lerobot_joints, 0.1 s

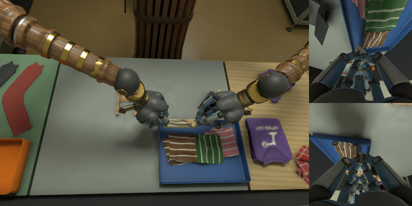R joints 42 84 -118 111 70 -36 -61, 629 -31 116, 17 48 -86, -75 63 20, 2, tips 0 -10 181, 15 2 181, -1 12 180, -13 1 181. L joints 63 71 -108 112 79 -49 -90, 628 137 136, 17 -55 -82, 76 60 -24, 4, tips 0 12 179, 13 -1 180, 0 -11 181, -13 -1 180. Torso joints 428. Base. Camera 824 -112 800, -37 7 -93, 1 100 7
{"right_j1.pos": 42.5, "right_j2.pos": 83.9, "right_j3.pos": -118.1, "right_j4.pos": 111.0, "right_j5.pos": 69.6, "right_j6.pos": -36.1, "right_j7.pos": -61.4, "right_grip.pos": 1, "right_thumb_x.pos": 0.0, "right_thumb_y.pos": -9.7, "right_thumb_z.pos": 180.5, "right_index_x.pos": 14.7, "right_index_y.pos": 2.2, "right_index_z.pos": 181.0, "right_middle_x.pos": -1.0, "right_middle_y.pos": 11.6, "right_middle_z.pos": 180.2, "right_ring_x.pos": -13.3, "right_ring_y.pos": 0.5, "right_ring_z.pos": 181.3, "left_j1.pos": 63.0, "left_j2.pos": 70.9, "left_j3.pos": -107.7, "left_j4.pos": 112.0, "left_j5.pos": 79.4, "left_j6.pos": -49.1, "left_j7.pos": -90.1, "left_grip.pos": 2, "left_thumb_x.pos": 0.0, "left_thumb_y.pos": 11.9, "left_thumb_z.pos": 178.8, "left_index_x.pos": 13.2, "left_index_y.pos": -0.6, "left_index_z.pos": 180.1, "left_middle_x.pos": -0.2, "left_middle_y.pos": -11.5, "left_middle_z.pos": 181.1, "left_ring_x.pos": -13.2, "left_ring_y.pos": -0.7, "left_ring_z.pos": 180.4, "t1.pos": 428.3, "forward.pos": 0.0, "left.pos": 0.0, "turn_left.pos": 0.0}

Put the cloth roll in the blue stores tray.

{"right_j1.pos": 40.4, "right_j2.pos": 83.6, "right_j3.pos": -117.3, "right_j4.pos": 108.2, "right_j5.pos": 69.9, "right_j6.pos": -35.5, "right_j7.pos": -61.8, "right_grip.pos": 0, "right_thumb_x.pos": 0.0, "right_thumb_y.pos": 18.0, "right_thumb_z.pos": 161.7, "right_index_x.pos": -25.0, "right_index_y.pos": 0.2, "right_index_z.pos": 152.2, "right_middle_x.pos": 0.3, "right_middle_y.pos": -25.6, "right_middle_z.pos": 152.4, "right_ring_x.pos": 27.1, "right_ring_y.pos": -0.3, "right_ring_z.pos": 151.9, "left_j1.pos": 62.7, "left_j2.pos": 70.9, "left_j3.pos": -106.7, "left_j4.pos": 108.9, "left_j5.pos": 81.8, "left_j6.pos": -48.8, "left_j7.pos": -94.2, "left_grip.pos": 0, "left_thumb_x.pos": 0.0, "left_thumb_y.pos": -12.2, "left_thumb_z.pos": 162.6, "left_index_x.pos": -23.4, "left_index_y.pos": 0.0, "left_index_z.pos": 152.4, "left_middle_x.pos": 0.5, "left_middle_y.pos": 26.8, "left_middle_z.pos": 151.3, "left_ring_x.pos": 25.9, "left_ring_y.pos": 0.0, "left_ring_z.pos": 151.8, "t1.pos": 428.3, "forward.pos": 0.0, "left.pos": -0.2, "turn_left.pos": 0.0}
